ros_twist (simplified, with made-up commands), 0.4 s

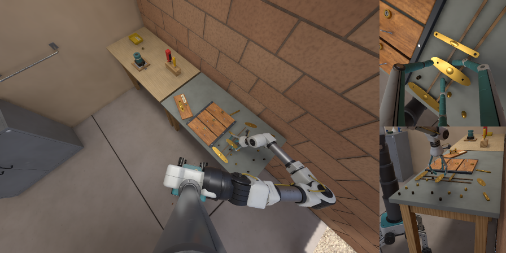R 374 -304 47, 17 25 -95, -54 -78 -30, 57, tips 0 -35 200, 30 17 200, -30 18 199. Base. Camera 31 0 1124, 35 8 -93, 21 -98 -1

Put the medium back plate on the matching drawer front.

twist: {linear: {x: -0.004, y: 0.008, z: -0.034}, angular: {x: 0.01, y: -0.02, z: 0.00}}
gripper: {position: 0.057}
thumb: {thumb_x: 0.000, thumb_y: 0.000, thumb_z: 0.000}
index: {index_x: 0.000, index_y: 0.000, index_z: 0.000}
middle: {middle_x: 0.000, middle_y: 0.000, middle_z: 0.000}
cmd_vel: {linear: {x: 0.000, y: 0.000}, angular: {z: 0.000}}
